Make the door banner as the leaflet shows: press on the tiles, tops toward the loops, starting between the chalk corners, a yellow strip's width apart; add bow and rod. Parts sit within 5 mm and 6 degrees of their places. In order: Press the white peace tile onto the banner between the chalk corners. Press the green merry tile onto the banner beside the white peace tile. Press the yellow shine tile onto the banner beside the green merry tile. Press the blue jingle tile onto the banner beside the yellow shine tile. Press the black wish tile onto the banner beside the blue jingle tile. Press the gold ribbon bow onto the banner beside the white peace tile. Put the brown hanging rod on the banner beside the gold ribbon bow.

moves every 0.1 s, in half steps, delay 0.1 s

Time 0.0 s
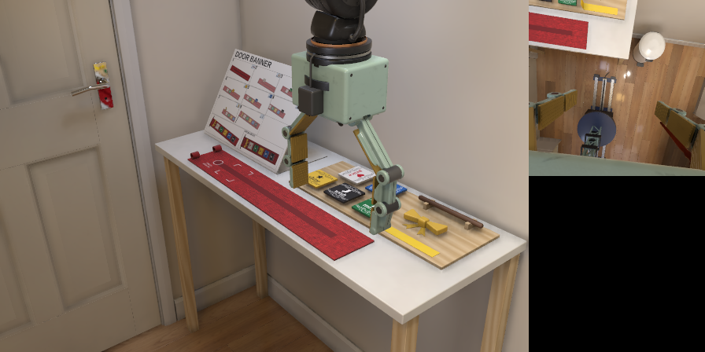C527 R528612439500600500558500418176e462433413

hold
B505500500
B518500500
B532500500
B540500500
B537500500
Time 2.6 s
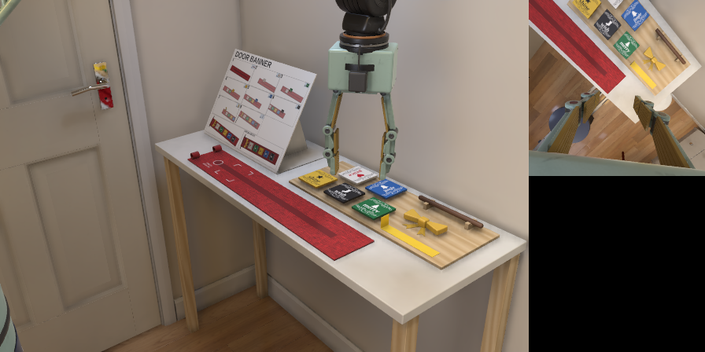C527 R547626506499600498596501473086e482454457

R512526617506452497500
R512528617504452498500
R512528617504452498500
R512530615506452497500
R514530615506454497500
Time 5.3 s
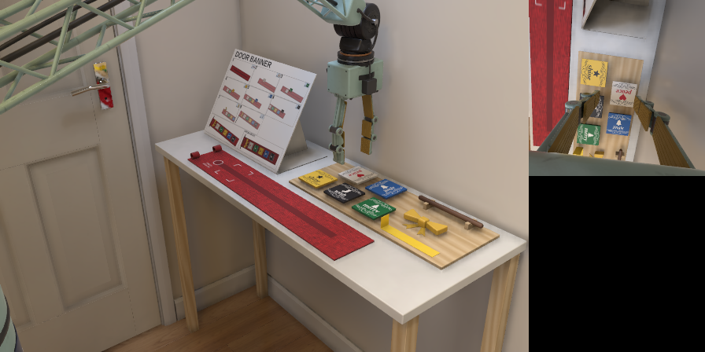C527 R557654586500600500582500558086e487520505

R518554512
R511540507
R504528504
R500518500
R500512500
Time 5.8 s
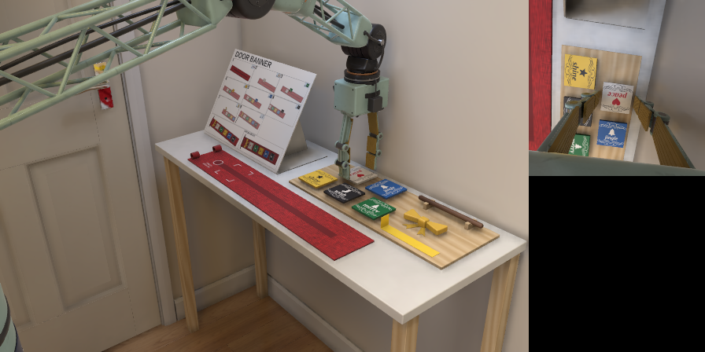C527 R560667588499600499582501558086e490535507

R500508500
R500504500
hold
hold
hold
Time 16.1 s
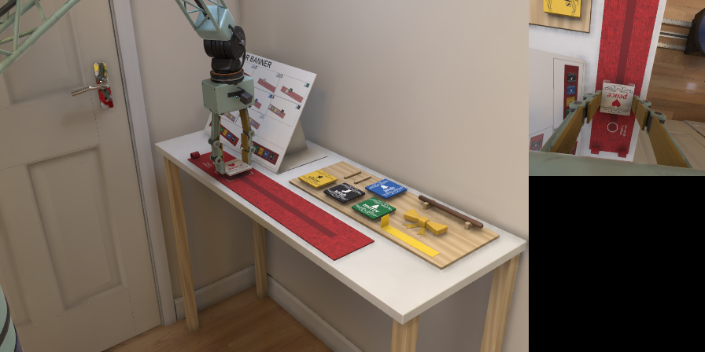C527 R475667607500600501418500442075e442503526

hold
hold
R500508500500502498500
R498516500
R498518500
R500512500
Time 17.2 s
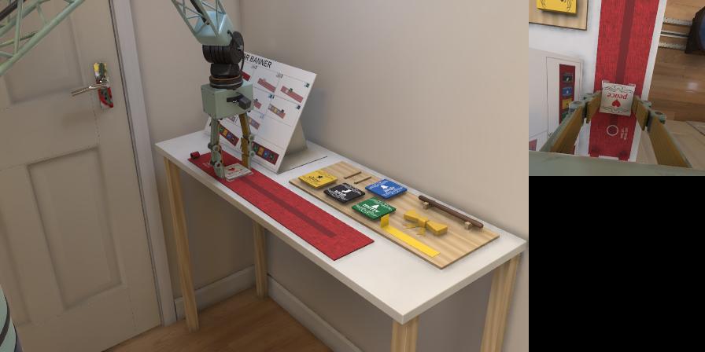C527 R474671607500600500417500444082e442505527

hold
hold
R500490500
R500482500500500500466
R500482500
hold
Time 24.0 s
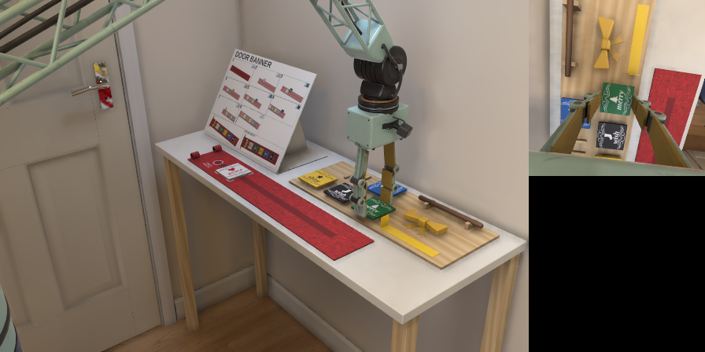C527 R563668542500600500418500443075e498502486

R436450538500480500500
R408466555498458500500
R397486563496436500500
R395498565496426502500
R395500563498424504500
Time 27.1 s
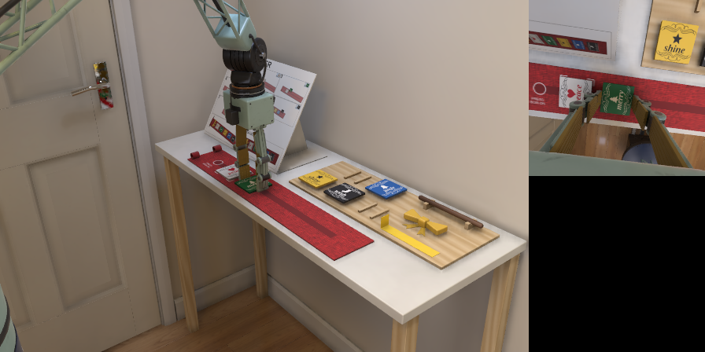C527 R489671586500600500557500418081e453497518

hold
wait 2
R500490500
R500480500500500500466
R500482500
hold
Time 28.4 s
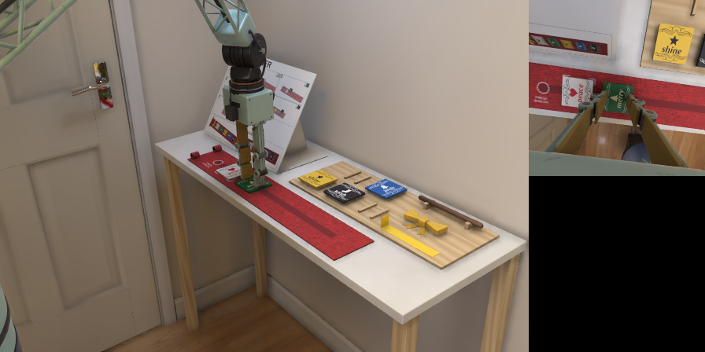C527 R489668586501600500557499418052e452495517

R500512500
R500510500
R500510500
hold
hold
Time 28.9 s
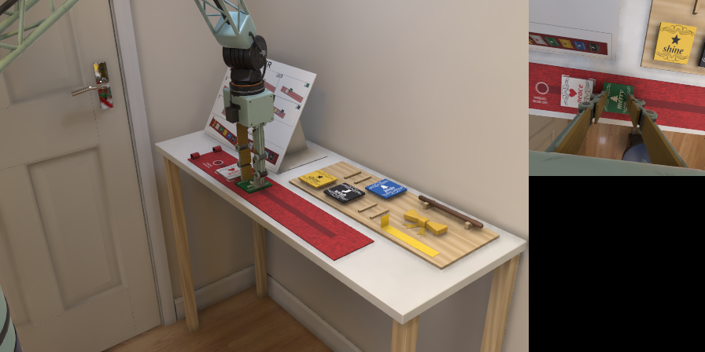C527 R489669586500600500557500418052e453496518

R500494498
R504474496500502500500
R518448486500514500500
R539436471500532500534
R554454459500552500500
R561478454500568500500
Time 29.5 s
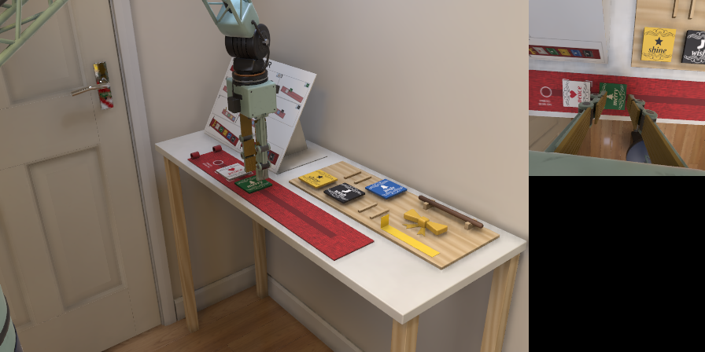C527 R493661583501600500548500412052e454489513

R566496458498576502500
R570500465498576502500
R577500483500576500500
R576502499500576498500
R575500519500576498500
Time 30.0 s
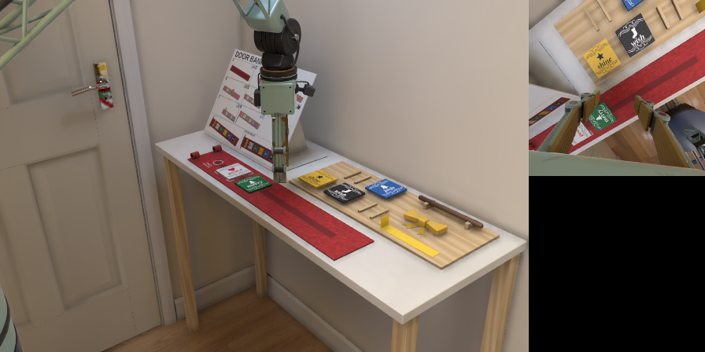C527 R510658574499600500483500401086e465488506

R572502534500576498500
R569502542500574498500
R564508545500566498500
R548514535502544498500
R529520521504522496500
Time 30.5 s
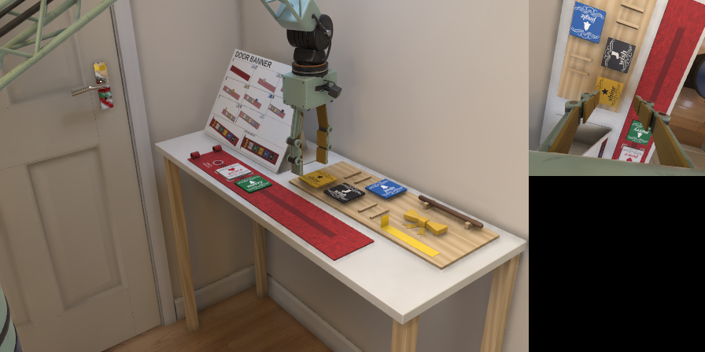C527 R529658582499600499425498434086e474502508

R511514509
R502506504
R500500502502498498500
hold
hold
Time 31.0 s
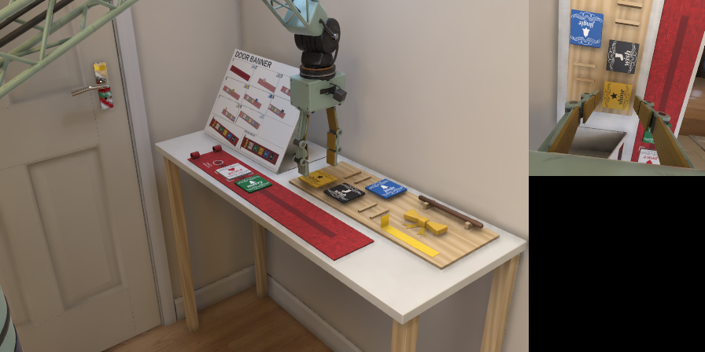C527 R533661585500600500418500442086e476507509

hold
hold
R500512500
R500524500
R500532500
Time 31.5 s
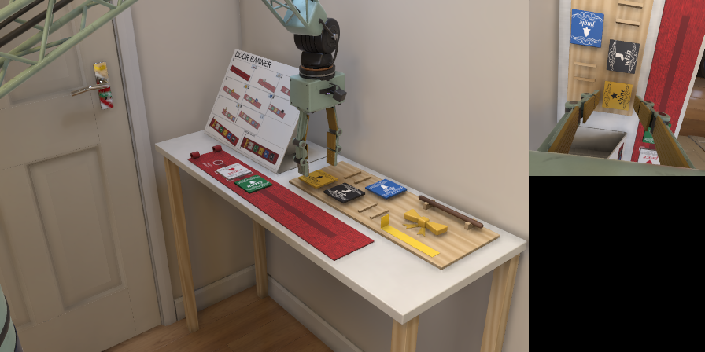C527 R533661585500600500419500442086e476507509

R500528500
R500520502
R500514502
R500508500
R500504498
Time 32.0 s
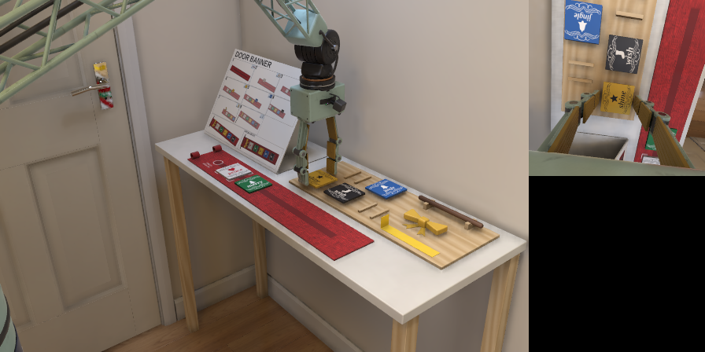C527 R533668585500600500419500442086e477511510

hold
hold
hold
R500500500500500500480
hold
hold
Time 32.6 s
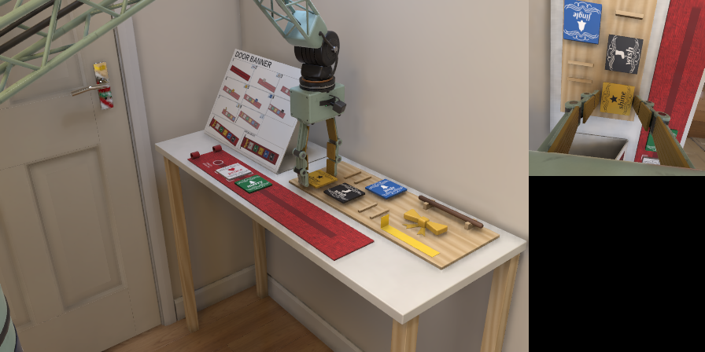C527 R533668585500600500419500442086e477511510

hold
hold
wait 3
R498484500
R494466497500496500500
R478454486500478500500
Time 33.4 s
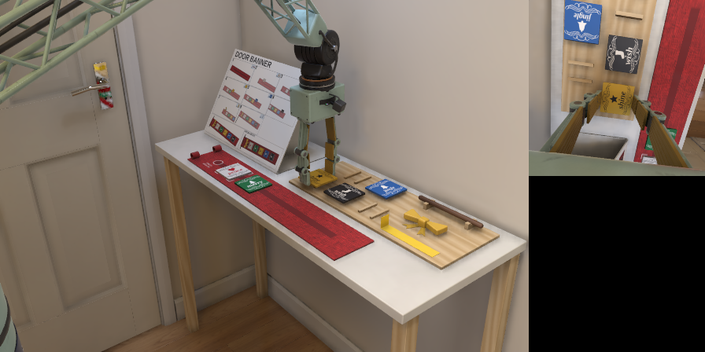C527 R533667585500600500419501442075e476511510

R463456474498458500500
R454470469498438500500
R454480471496428502500
R458492471496424502500
R458498471496422502500
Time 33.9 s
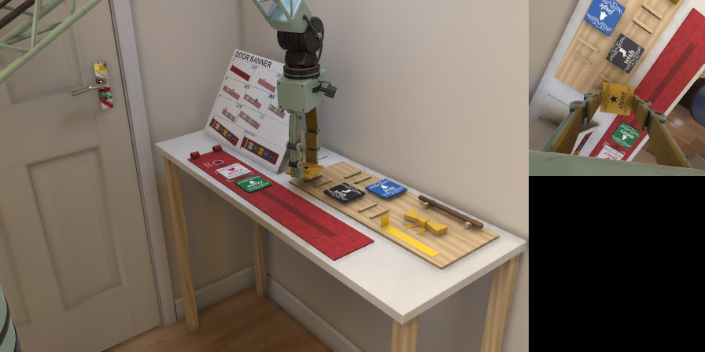C527 R523658579501600501456502410075e471496506

R456500471498422502500
R454502471498424502500
R454504471498422502500
R456508471498424500500
R454520471498432500500
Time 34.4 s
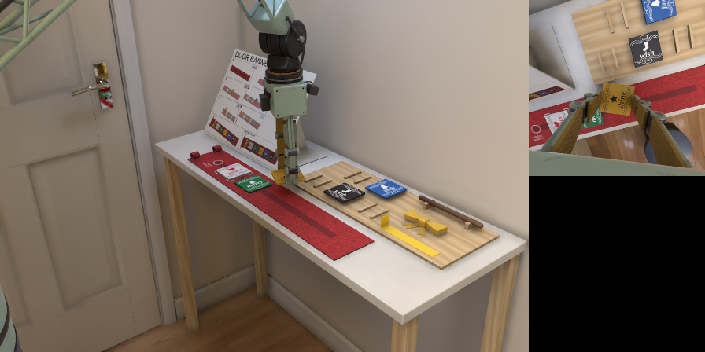C527 R511659571501600501527501404075e466487505

R454530469498444500500
R469538477498466502500
R487538489498488502500
R498524498
hold
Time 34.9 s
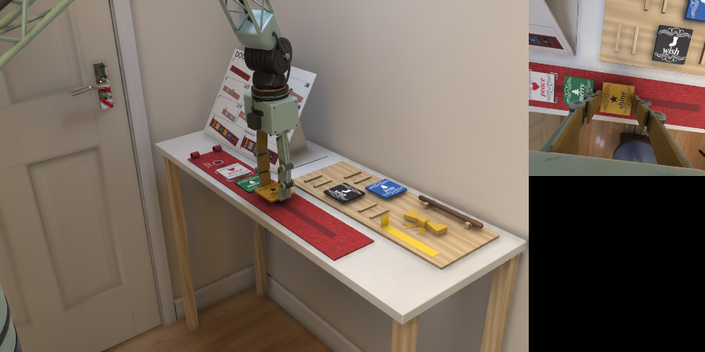C527 R503667565500600500557500418075e464487506

R498500500500500500500
hold
hold
hold
hold
R500508500
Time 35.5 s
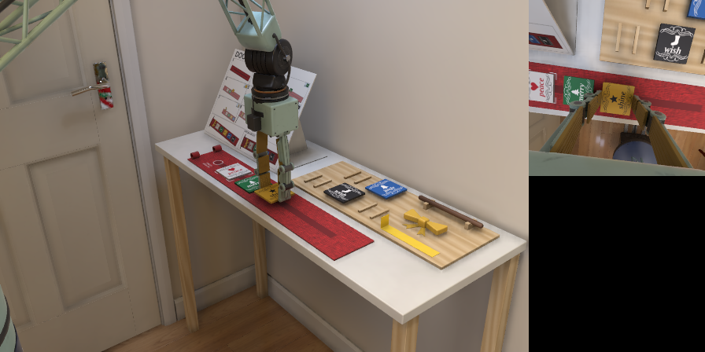C527 R503667565500600500557500418075e464488507

R500514500
R500516500
R500512500
R500506500
R500504500500500500511
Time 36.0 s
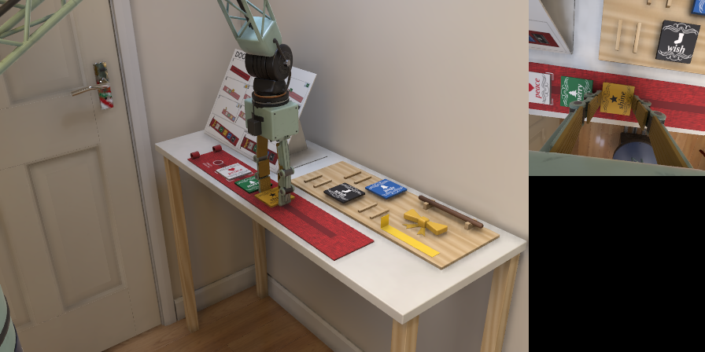C527 R503671565500600500557500418075e465490508

hold
hold
hold
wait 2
R500490500
R500482500500500500466
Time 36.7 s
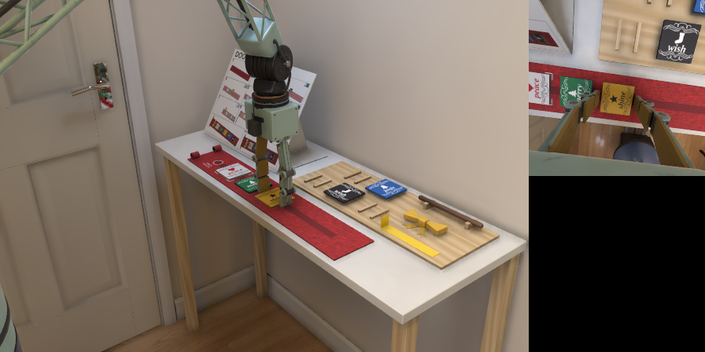C527 R503671565500600500557500418086e465491508

R500484500
hold
hold
hold
hold
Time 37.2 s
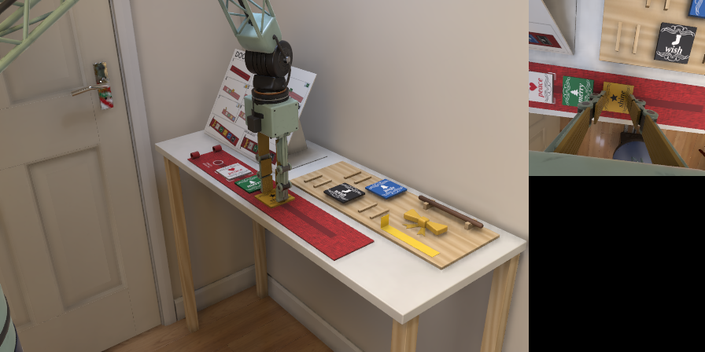C527 R503668565500600500557500418052e464489507

hold
R500504500
R500508500
R500512500
R500510500
R500510500
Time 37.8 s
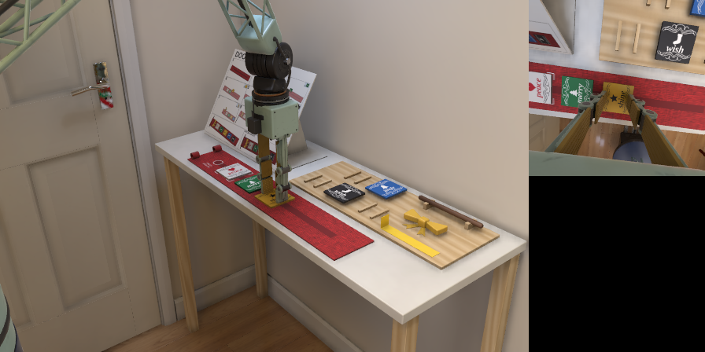C527 R503669565500600500557500418052e465490507

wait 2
R500496500
R504478500
R524452501500506500500
R550438500500516500534
R579452501500538500500
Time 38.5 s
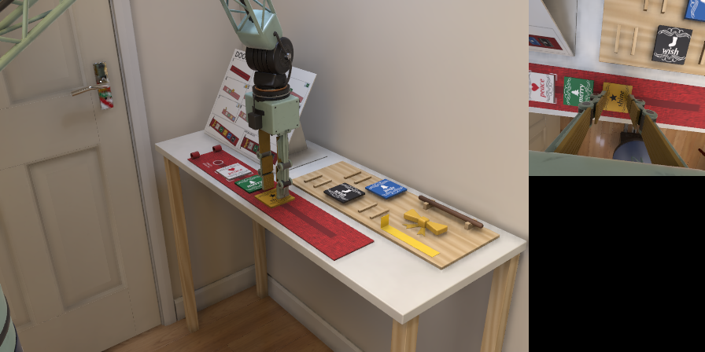C527 R505665565500600500556500417052e464487506

R597474501500558500500
R605494502500568500500
R607500501500572500500
R605502502500572500500
R603500502502572498500
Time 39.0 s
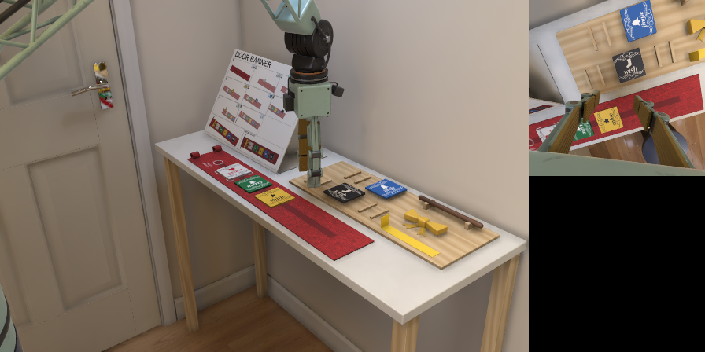C527 R529658566499600499509499400086e476491500

R603502502502572496500
R603500502502572496500
R605504502502570496500
R603504500502570496500
R601504502502562496500
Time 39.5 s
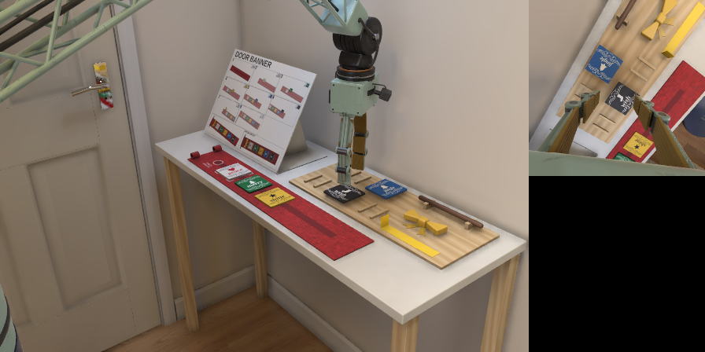C527 R555658566498600499446499416086e490506497

R593508503502552496500
R566516500502532496500
R536520500502514496500
R512514503
R504506502
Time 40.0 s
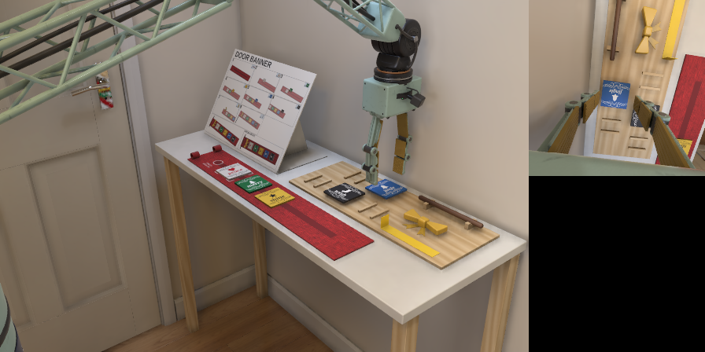C527 R575660566498600499418498443086e499523495

hold
hold
hold
hold
hold
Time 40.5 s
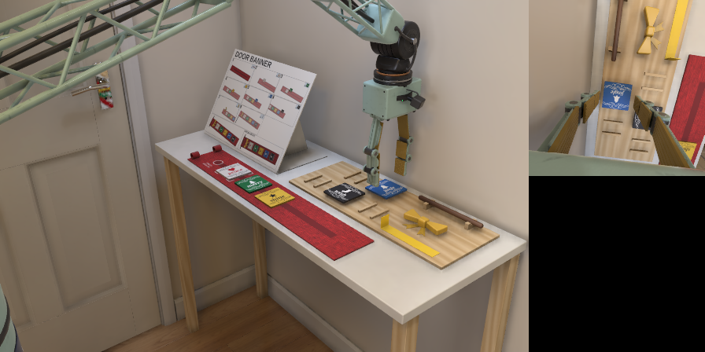C527 R576661567500600500418500443086e499523495

R500512500
R500522502
R500530502
R498528500
R498522500
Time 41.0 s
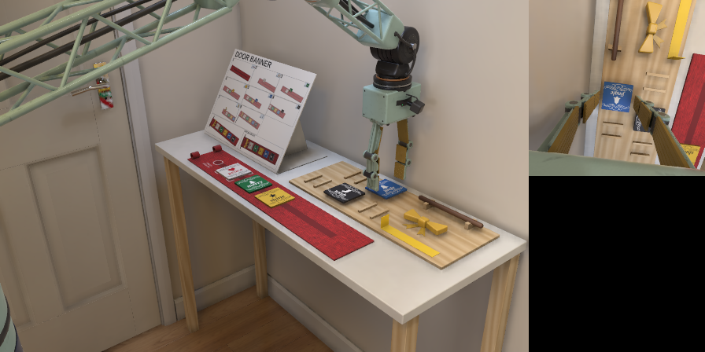C527 R576665567500600500418500443086e499526495

R500516500
R500508500
hold
hold
hold
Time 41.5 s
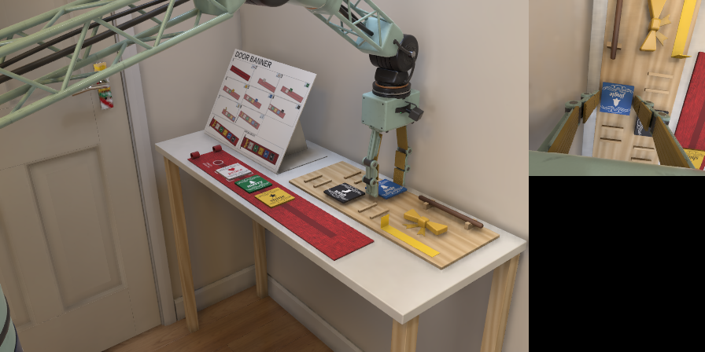C527 R575668567500600500418500443086e500528496

R500500500500500500480
hold
hold
hold
hold
hold
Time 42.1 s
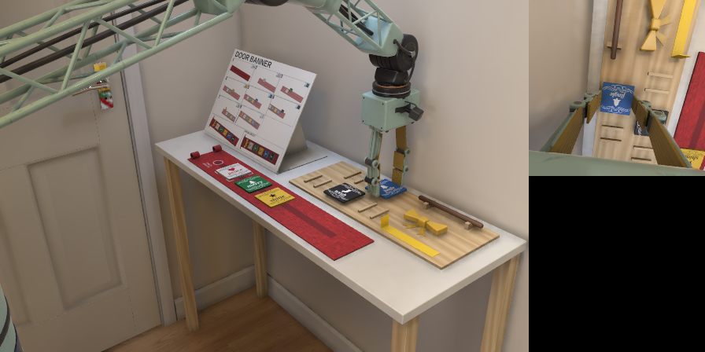C527 R575668567500600500418500443075e500528496

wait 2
R500484500
R492466497
R462450484
R428450472
R399464464
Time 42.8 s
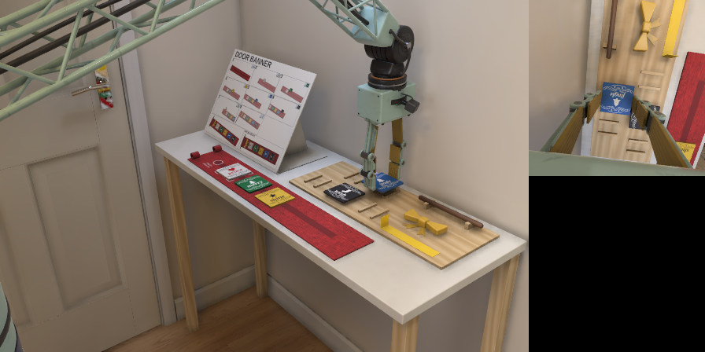C527 R570662565501600501418501443075e498519495

R386482457
R382498456496500504500
R382498454
R380502456
R382508456
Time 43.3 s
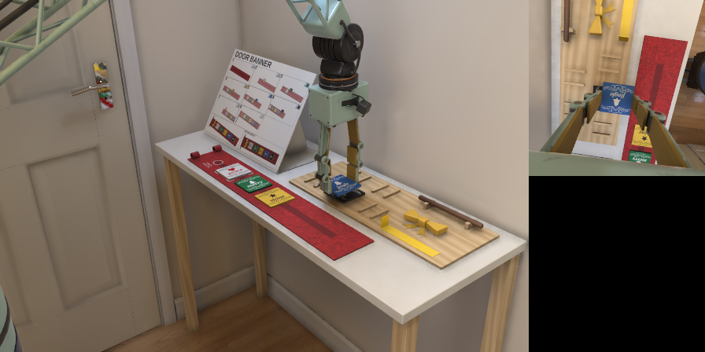C527 R540658553503600502418503443075e484490492

R390522459
R405534463
R439542477
R473540491
R496526498
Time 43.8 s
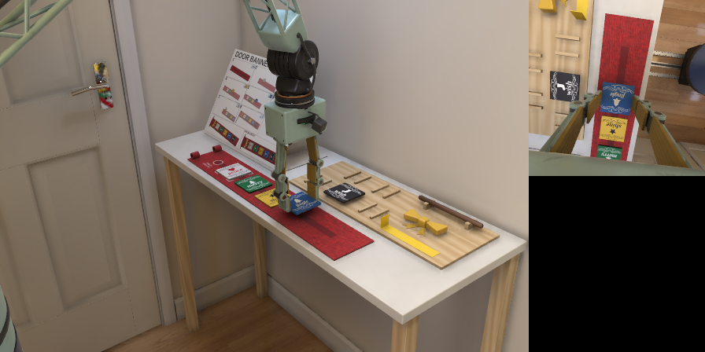C527 R517665545502600501418502443075e475481494

hold
R500500500500502502500
R500500500
R500502500500500500500
hold
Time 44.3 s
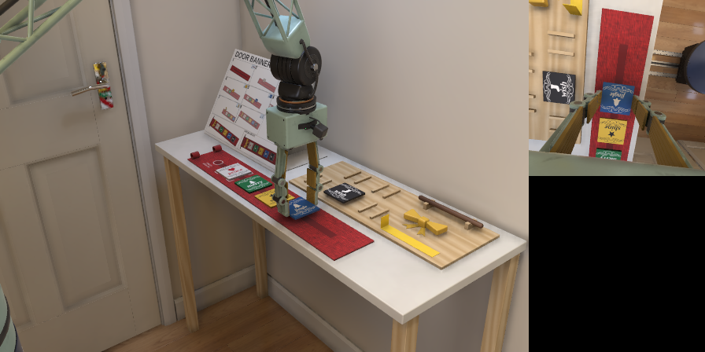C527 R517667545500600500418500443075e476484495

hold
R500508500
R500516500
R502518502
R502512502
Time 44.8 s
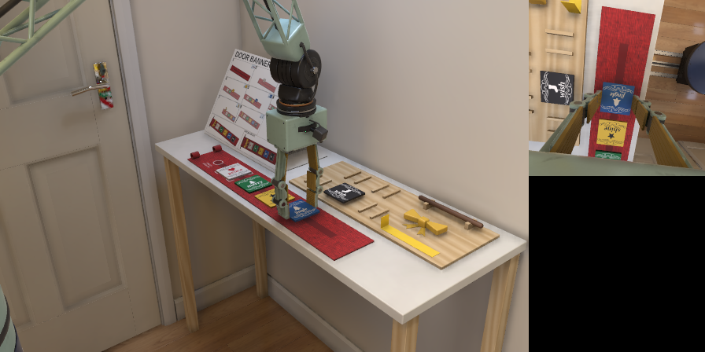C527 R517670545500600500418500443075e476485496

R500506500
R500504500502500498511
R500502500
R500500500500500500500
hold
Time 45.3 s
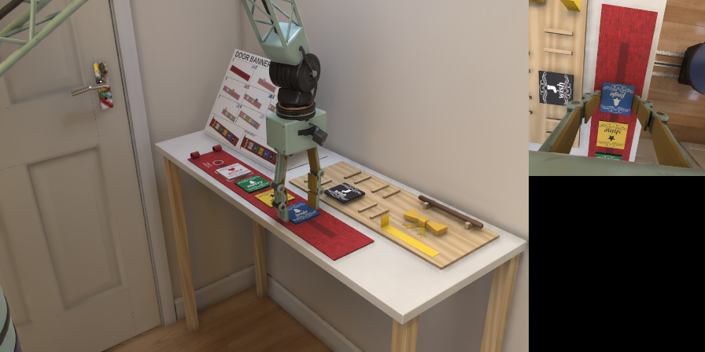C527 R518671545501600501418501443086e477486496

R500500500
hold
hold
R500490500
R500482500500500500466
R500484500
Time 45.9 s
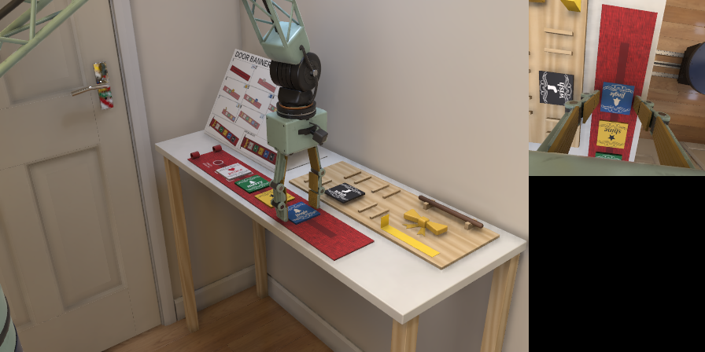C527 R518670545500600500418500443086e477486496

hold
hold
hold
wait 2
R500504500
R500508500
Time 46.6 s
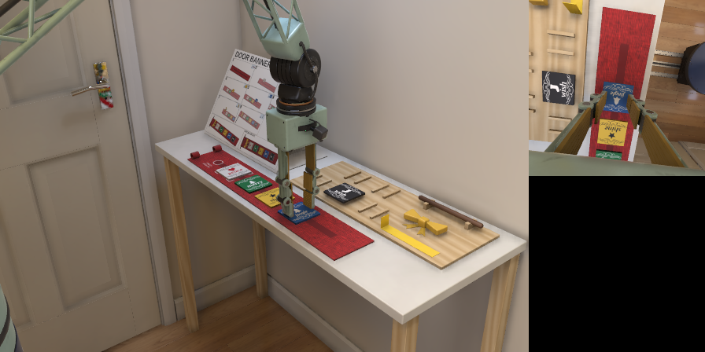C527 R518668545500600500418500443052e476485495

R500512500
R500510500
R500510500
hold
hold
R500492500
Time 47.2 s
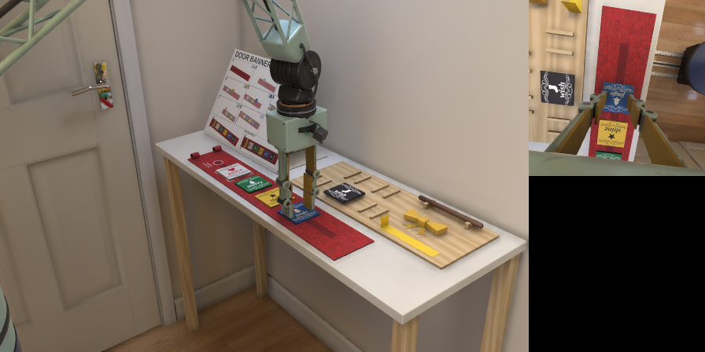C527 R518669545500600500418500443052e476486496

R504474502
R526448517
R554438534500500500534
R583456551
R598480561
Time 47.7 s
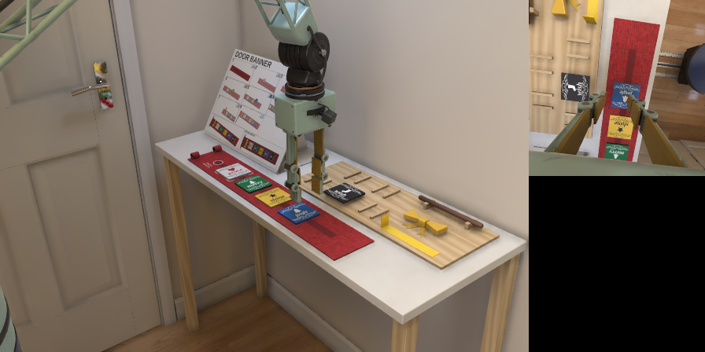C527 R525659549500600500418501443060e476482493

R602500564500498500500
R596506559
R569514542
R539520526
R513514511
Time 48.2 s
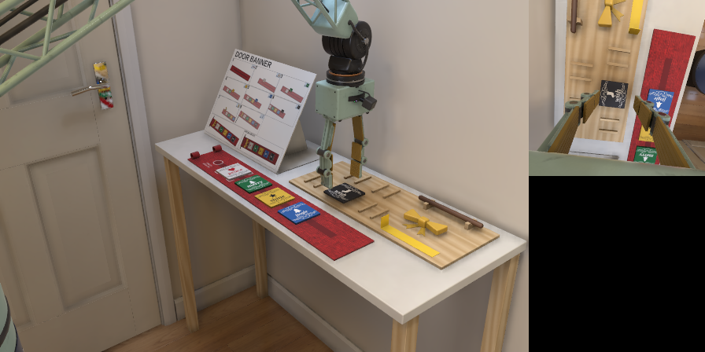C527 R547660563498600499418498442086e486499496

R504504504
hold
hold
hold
hold
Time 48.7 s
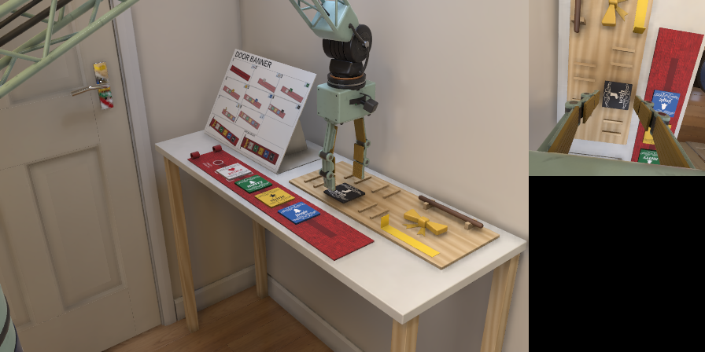C527 R548661564500600500418500442086e486501497

hold
R500512500
R500524500
R500532500
R500528500
R500522500
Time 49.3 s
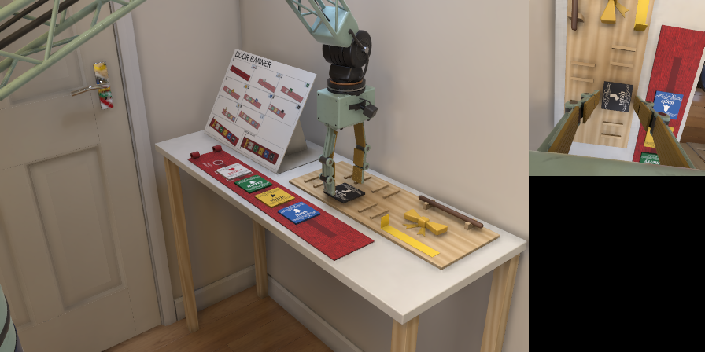C527 R548665564500600500418500442086e487503498

R500514500
R500508500
hold
hold
R500500500500500500480
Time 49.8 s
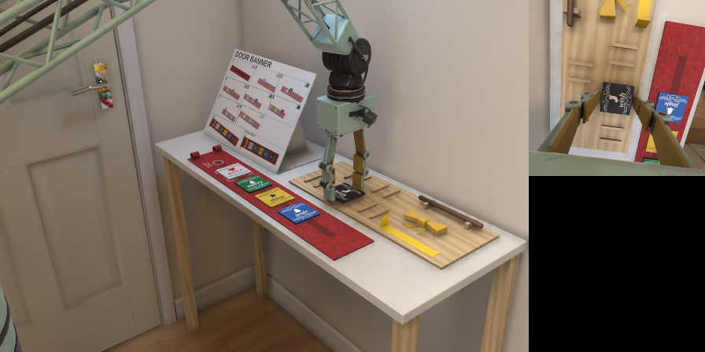C527 R548668564500600500418500442086e488506498

hold
hold
hold
hold
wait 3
R500486500
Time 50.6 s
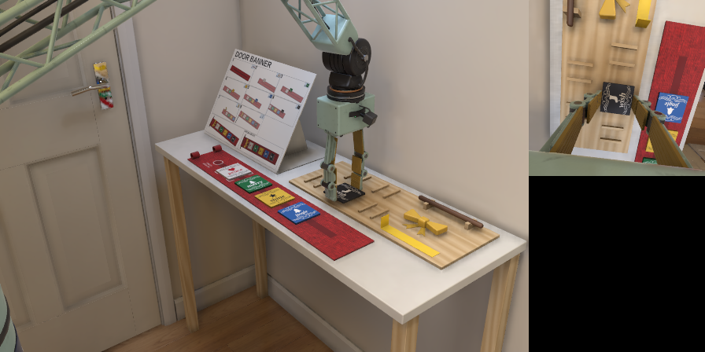C527 R548668564500600500418500442075e488506498

R499472494500498500500
R491456477500486500500
R483454458500470502500
R478464448498452502500
R480480446498438502500
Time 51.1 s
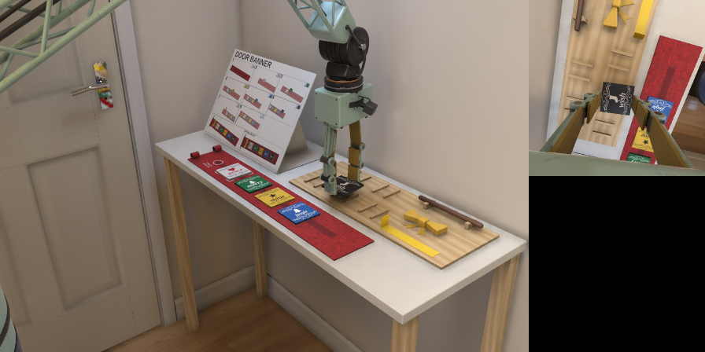C527 R545660558501600501428502430075e486497495

R480494448496432502500
R480496446496432502500
R480498448498430500500
R478502448498430500500
R478502448498430500500
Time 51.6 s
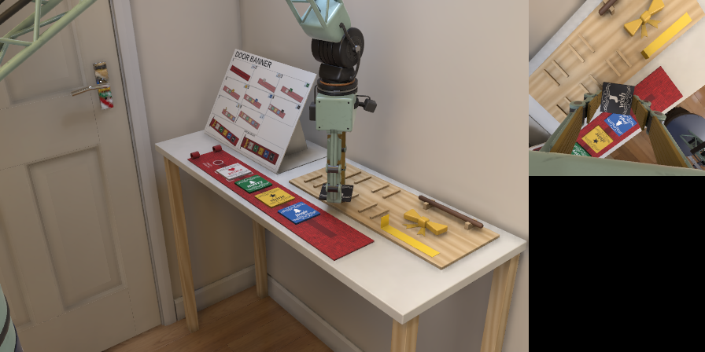C527 R540658544501600501483502401075e485486488

R480502446496430500500
R480506446496432502500
R480510448498434502500
R478522448498444500500
R478536446498458500500
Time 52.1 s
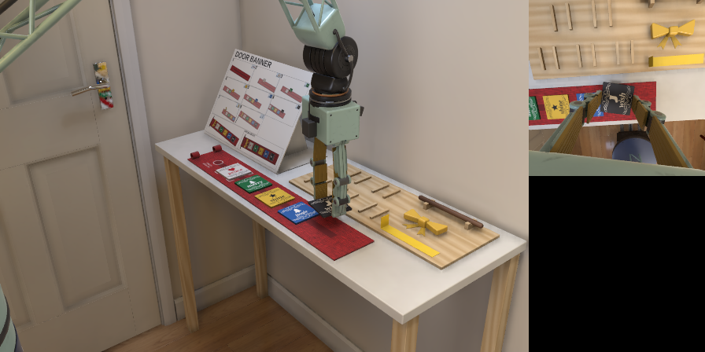C527 R535660530500600501544501410075e485479483

R486540463498476500500
R494534483
R498518496
R500506500
hold
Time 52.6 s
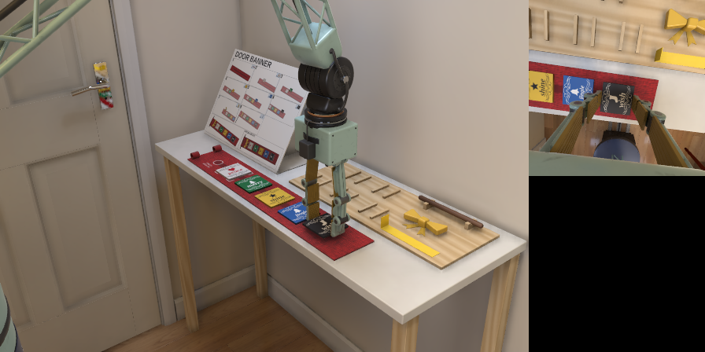C527 R532668524500600500557500418075e488482482

hold
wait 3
R500508500
R500516500
R500518500
R500512500
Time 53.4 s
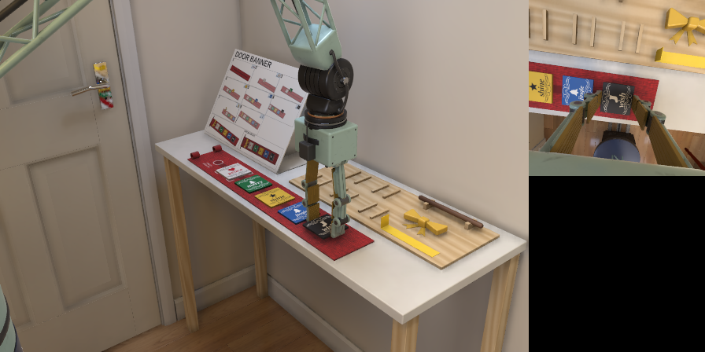C527 R532669524500600500557500418075e488483483

R500508500
R500506500500500500511
hold
hold
R500500500
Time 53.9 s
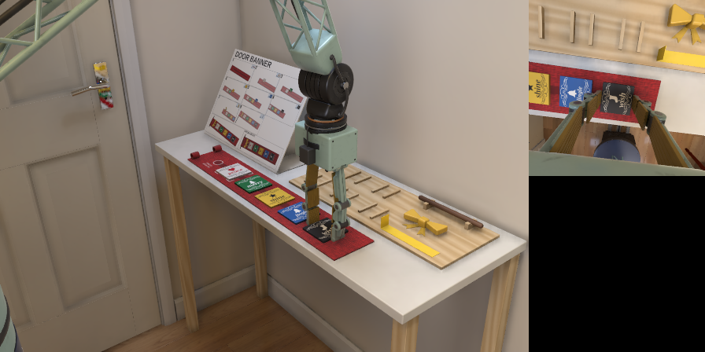C527 R532671524500600500557500418082e489484483

hold
hold
hold
R500490500
R500480500500500500466
R500482500
